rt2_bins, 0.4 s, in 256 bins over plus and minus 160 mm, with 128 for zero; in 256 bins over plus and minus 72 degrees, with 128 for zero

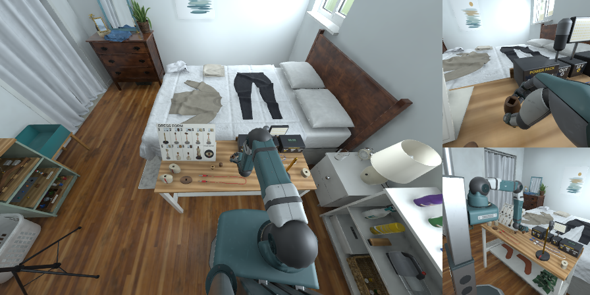R 607 165 62, 33 59 -73, 88 -48 0, 33, tips 15 23 124, 21 70 126, 4 70 125. Base. Head 7 55. Camera 12 182 1019, 58 7 -81, 12 -99 0

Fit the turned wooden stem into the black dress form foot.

0 120 96 209 132 126 119 207 128 128 128 128 128 128 128 128 128 128 128 128 128 128
